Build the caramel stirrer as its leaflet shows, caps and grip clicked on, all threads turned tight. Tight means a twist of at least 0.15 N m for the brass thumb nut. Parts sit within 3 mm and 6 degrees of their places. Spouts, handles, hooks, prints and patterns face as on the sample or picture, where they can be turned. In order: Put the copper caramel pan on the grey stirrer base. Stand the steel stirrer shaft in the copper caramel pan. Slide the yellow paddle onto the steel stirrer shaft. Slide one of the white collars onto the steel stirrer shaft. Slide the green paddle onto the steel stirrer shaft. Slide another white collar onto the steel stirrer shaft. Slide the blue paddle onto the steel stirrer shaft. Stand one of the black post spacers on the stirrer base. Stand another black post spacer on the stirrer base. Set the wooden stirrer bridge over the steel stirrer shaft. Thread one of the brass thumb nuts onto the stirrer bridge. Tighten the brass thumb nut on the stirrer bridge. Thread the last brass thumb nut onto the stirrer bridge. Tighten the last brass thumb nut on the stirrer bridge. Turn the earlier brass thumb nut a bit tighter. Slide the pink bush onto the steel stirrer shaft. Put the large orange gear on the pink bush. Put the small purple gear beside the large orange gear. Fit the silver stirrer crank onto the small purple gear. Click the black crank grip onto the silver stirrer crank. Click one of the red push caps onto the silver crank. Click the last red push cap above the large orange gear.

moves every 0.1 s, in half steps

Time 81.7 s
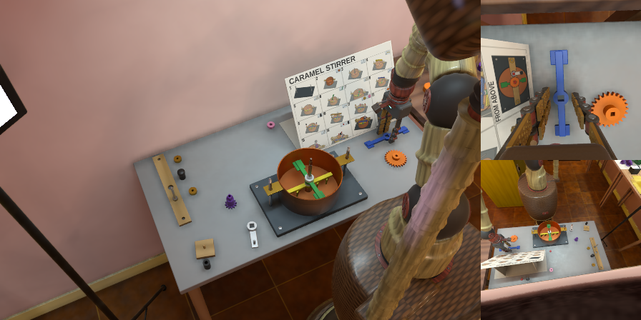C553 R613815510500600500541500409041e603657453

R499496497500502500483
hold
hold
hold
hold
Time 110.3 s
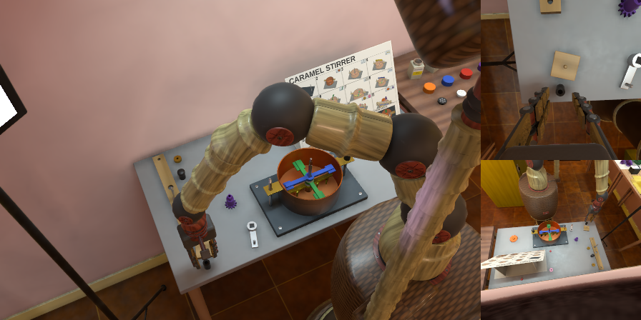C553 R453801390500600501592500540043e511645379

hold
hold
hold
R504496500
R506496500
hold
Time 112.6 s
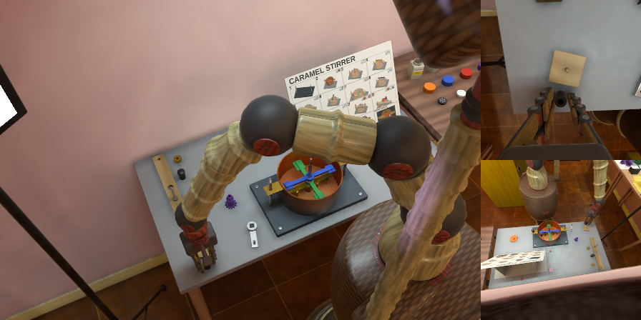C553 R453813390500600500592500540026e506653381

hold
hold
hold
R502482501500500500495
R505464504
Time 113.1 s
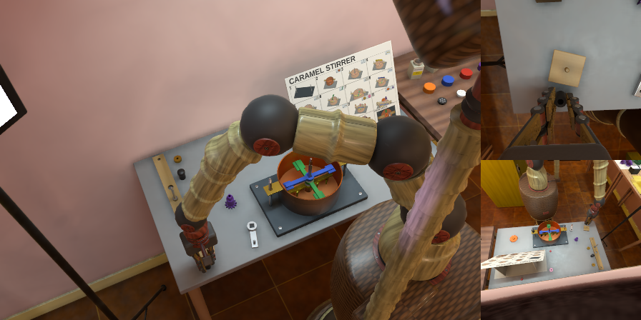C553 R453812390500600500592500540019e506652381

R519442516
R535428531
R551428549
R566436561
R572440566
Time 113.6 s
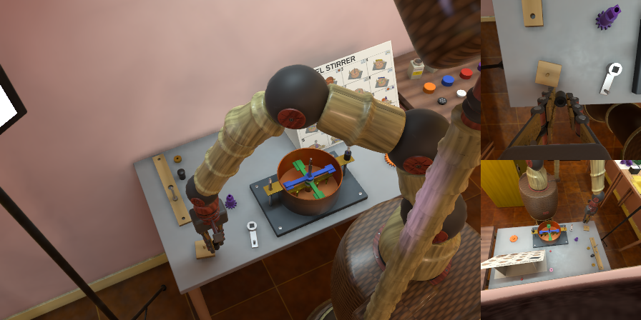C553 R463796401499600500592501540019e519638385

R570440567
R570440567
R572440568
R572440568
R572440568
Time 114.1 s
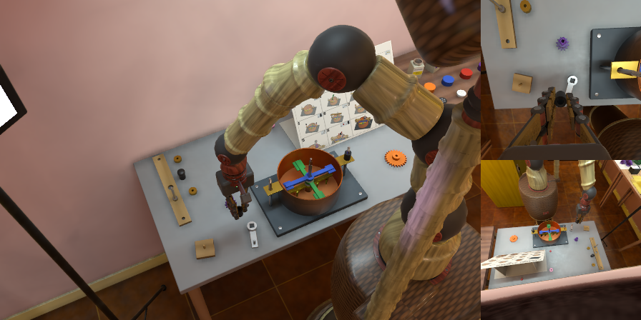C553 R482780419499600500592501540019e537626392

R572442568
R572442568
R570446567
R565452563
R552468547
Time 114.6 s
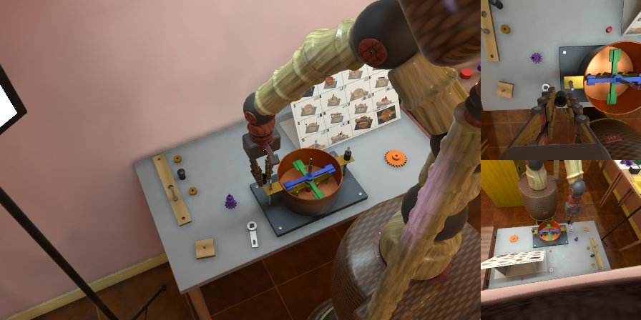C553 R500766437499600500592501540019e554617394

R535482531
R515492515
hold
hold
hold
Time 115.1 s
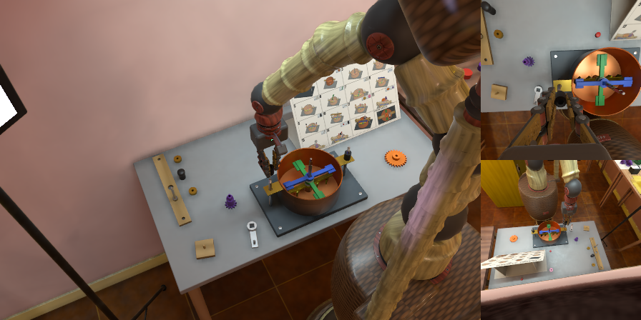C553 R504764441501600500592499540019e556616395

R504496500499500502500
hold
R504498502
hold
R501504498
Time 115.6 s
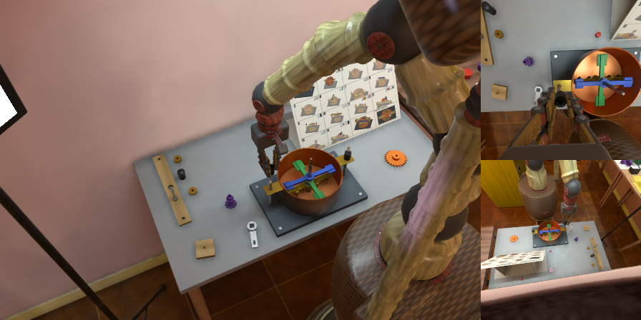C553 R505764441500600500592500540019e556616395

R500508496
R500516494
R500522494
R502526496
R503526499
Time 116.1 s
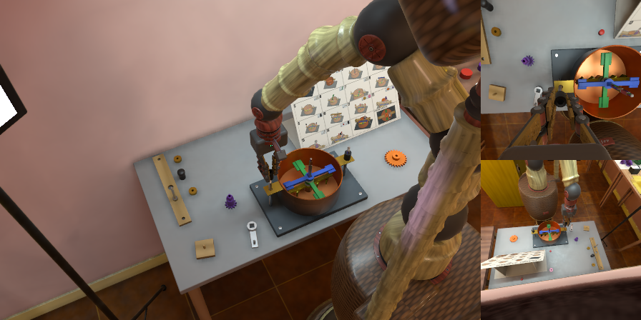C553 R504770440500600500592500540019e553619397

R503532499
R505542498
R504546500
R503542499
R503530499
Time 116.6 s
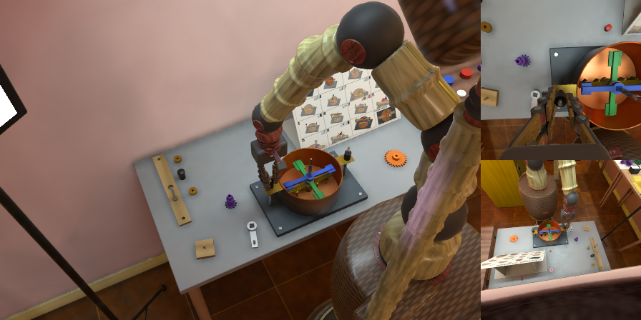C553 R504780440500600499592500540019e547624402

R504518502
R504510500
R502506501
hold
hold
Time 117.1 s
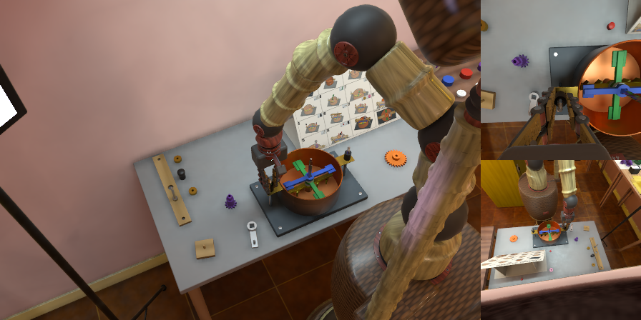C553 R504784440500600500592500540019e546626404

R502498501
hold
hold
hold
R502498501500500500513
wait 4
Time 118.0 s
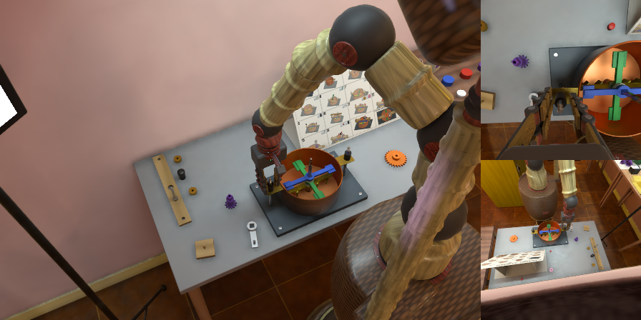C553 R504785440500600500592500540032e545627404

hold
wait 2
R503496499
hold
hold
R504478500
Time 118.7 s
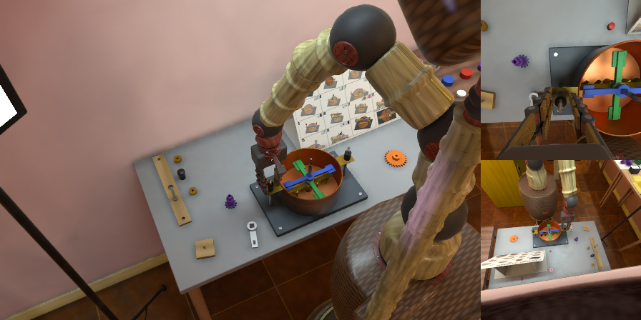C553 R504784440500600500592500540032e546626404

R502456501
R497428501
R486418503500500500533
R453440513
R422478522
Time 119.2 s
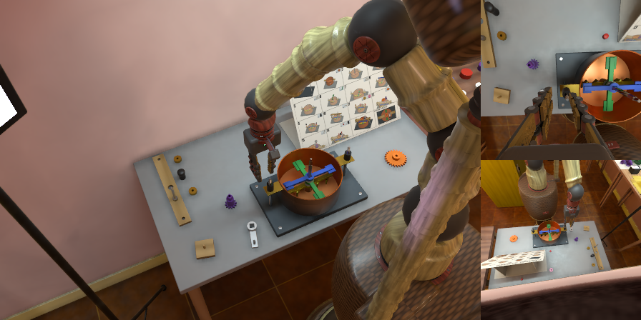C553 R497768442500600500592500540032e551619398

R402510527
R397524529
R399530526
R401528525
R401528525
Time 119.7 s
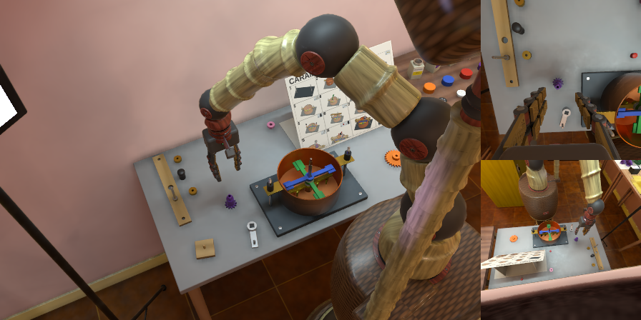C553 R469776450501600500592499540059e532632406

R401530526
R398530527
R398530527
R397530525
R399532526
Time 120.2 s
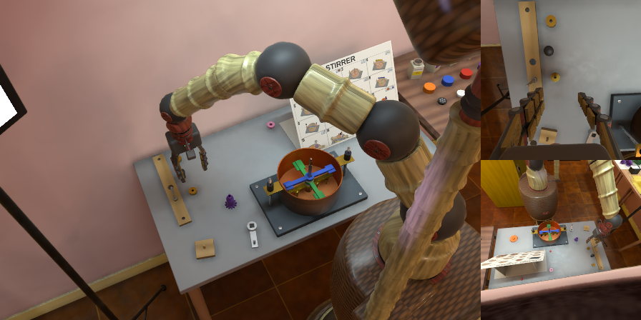C553 R440785457501600499592499540065e513650412

R403534525
R408542523
R425560519
R446576515
R470570509
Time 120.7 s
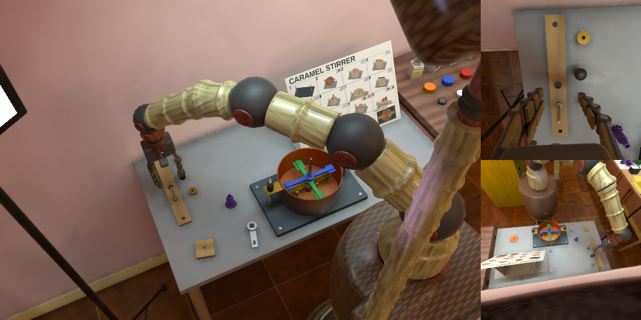C553 R420801462502600499592499540065e499675417

R488548504
R500520500
hold
R503496499
hold
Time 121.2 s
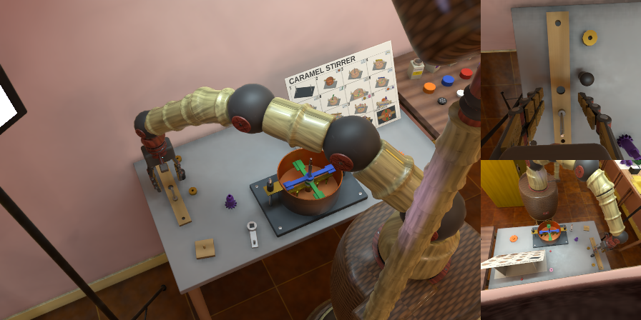C553 R419806463500600500592500540065e497681418

hold
hold
R504506502502500501490
R503516503
R503528503500502500500
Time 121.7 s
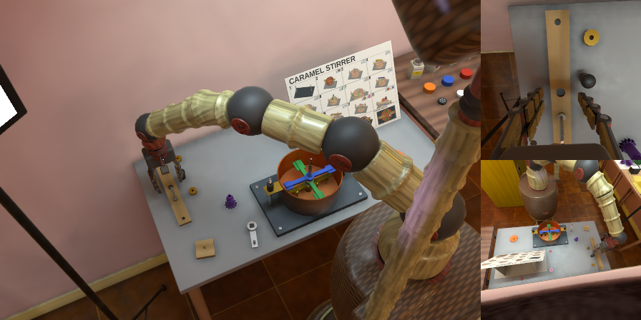C553 R419809463500600500592500540065e497682418

R500530504
R504524502
R504510500
R503500499
hold
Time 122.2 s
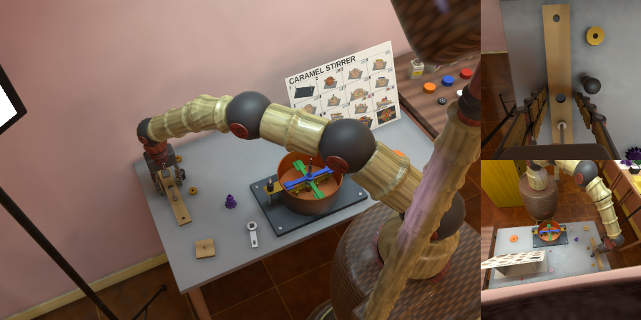C553 R418814464500600500592500539055e496687419

hold
R503496499500500500482
hold
hold
hold
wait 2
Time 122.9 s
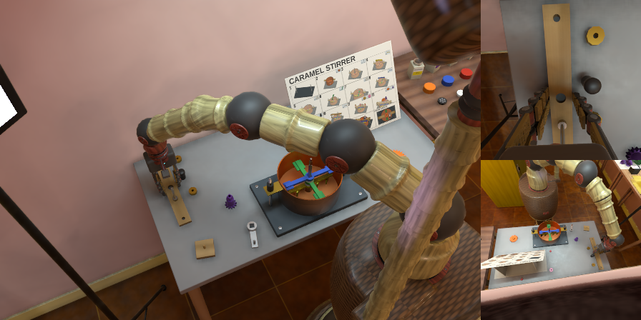C553 R418814464500600500592500539042e496687419

hold
hold
hold
hold
R504496500499500502490
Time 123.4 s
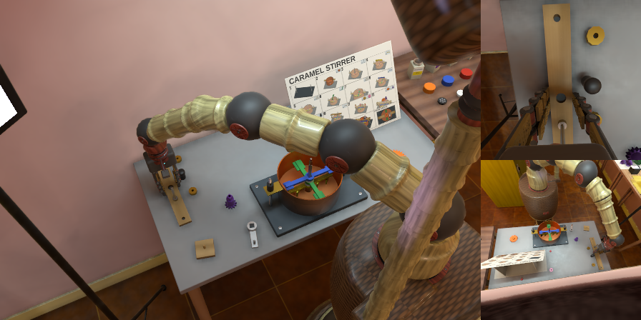C553 R418814464500600500592500539042e496687419

hold
hold
R503496499
hold
hold
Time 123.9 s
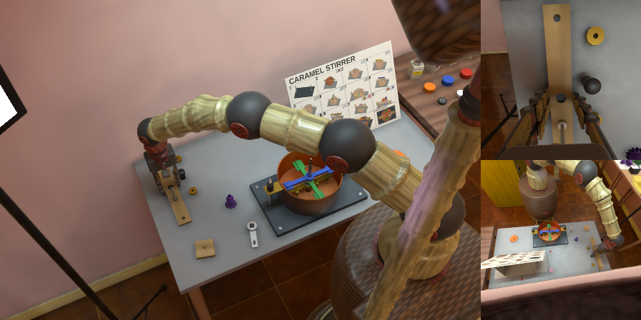C553 R418814464500600500592500539042e496687419

hold
R504480500
R507460499500498500500
R518432499500494500500
R534414497500488500500
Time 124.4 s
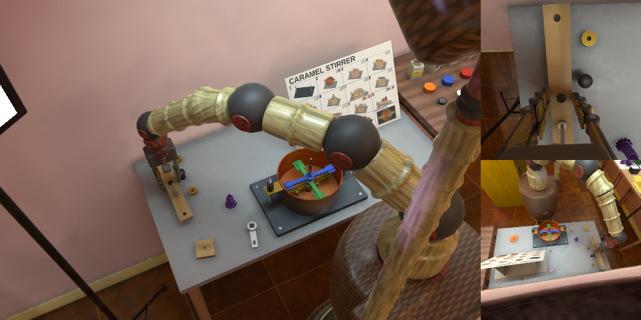C553 R421805463500600500591500542042e498680418

R556410495500480500500
R578418493499472497500
R590426491499466497500
R592428492498464499500
R594430491499466497500
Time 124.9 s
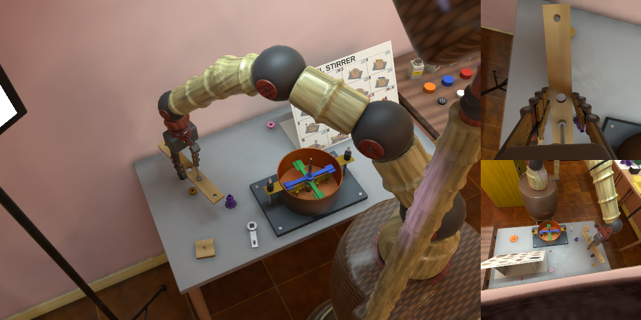C553 R442785462499600500575501566042e512654415

R594430491499466497500
R593430490499464497500
R594430491499464497500
R598438493499464497500
R603450492499462497500
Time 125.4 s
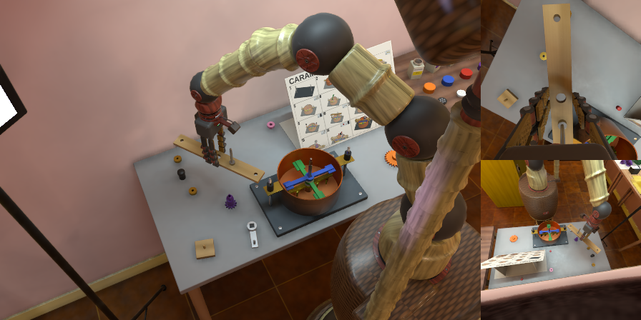C553 R464769459499600500553500585042e531633410

R608462490501458498500
R611470492501458498500
R615478489499458497500
R614484490498456499500
R614490490499456497500
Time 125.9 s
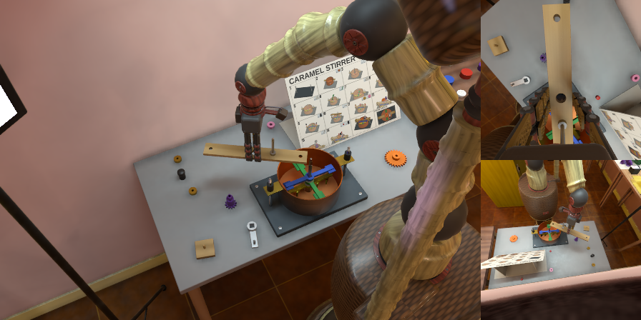C553 R496762456499600500512500599042e550621404

R615494489501456498500
R615496489501456498500
R617496489499456497500
R612496490499458497500
R603498492501462498500
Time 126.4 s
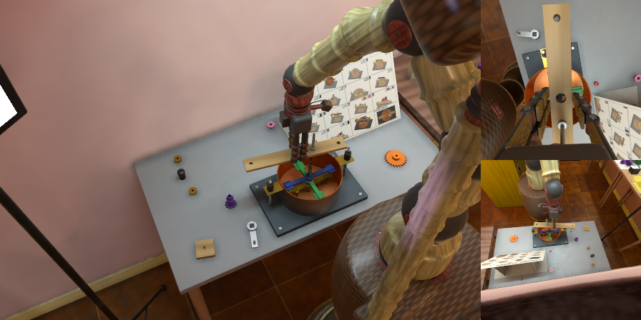C553 R526762453499600500473500596042e566615397

R580500494501470498500
R552500495501480498500
R525498497499490497500
hold
R502498501
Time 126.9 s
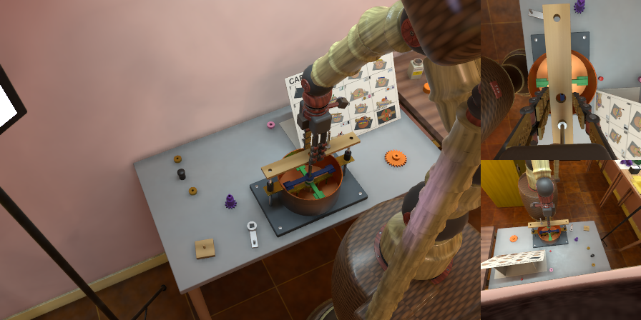C553 R536762453500600499461501592042e571613395

hold
hold
hold
hold
hold
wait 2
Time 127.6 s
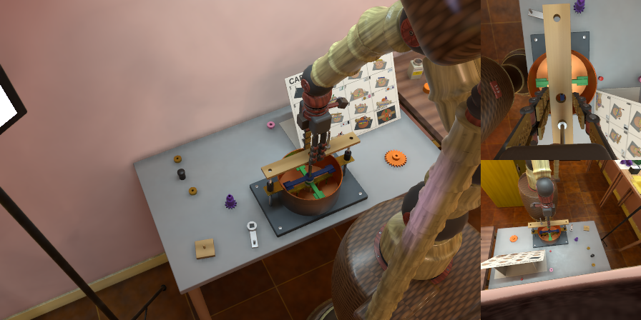C553 R536763453500600499461501592042e571613395

hold
hold
R500502500
R500508500502500501500
R502514501
R502518501
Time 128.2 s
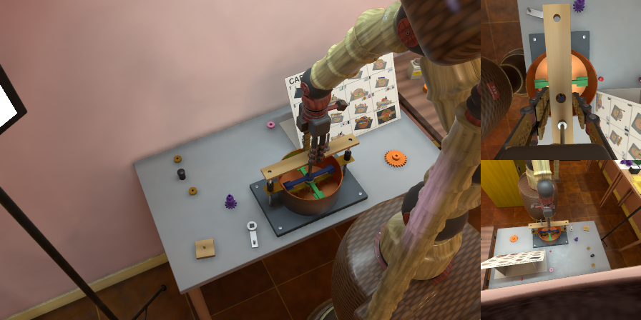C553 R535765453500600500461500592042e570614397

R502522501
R503524499
R503530499
R503532499
R503530499
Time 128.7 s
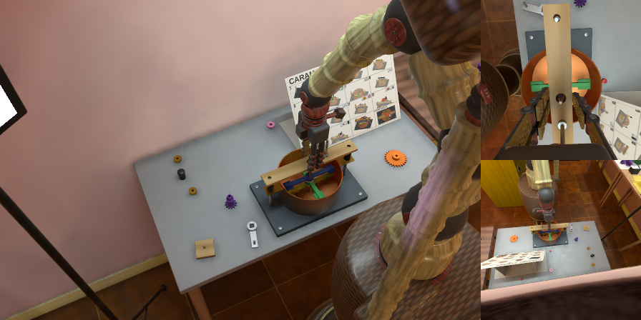C553 R535774453500600500461500592042e566618402

R503526497
R503520499
R503514499
R503508499
hold
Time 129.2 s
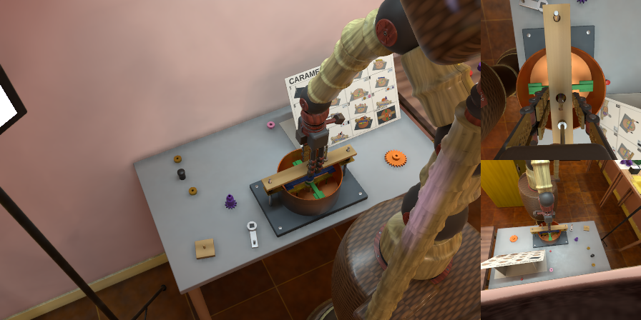C553 R535779453500600500461500592042e564621405

R503500499
hold
hold
R503498499
hold
hold
hold
R503496499
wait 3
R503498499500500500513
hold
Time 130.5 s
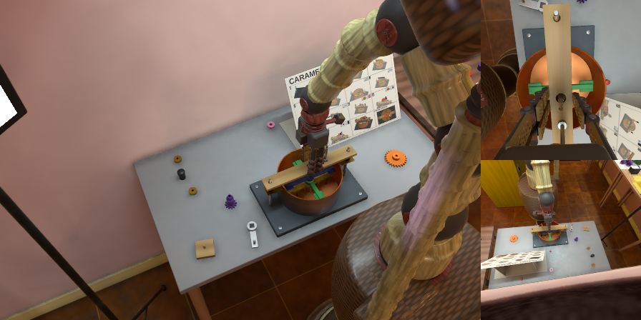C553 R535779453500600500461500592042e564621405

hold
hold
hold
hold
hold
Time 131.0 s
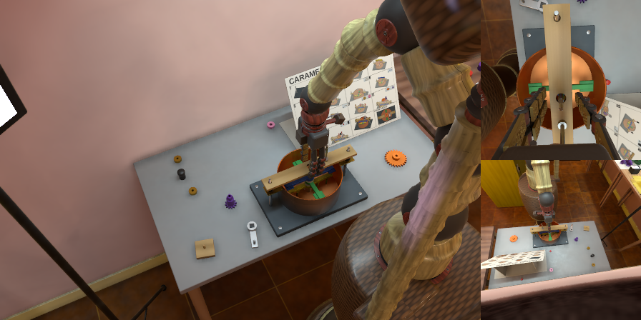C553 R535779453500600500461500592055e564621406

hold
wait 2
R503484499
R500468500
R492444499500498500500
R479428498500498500495
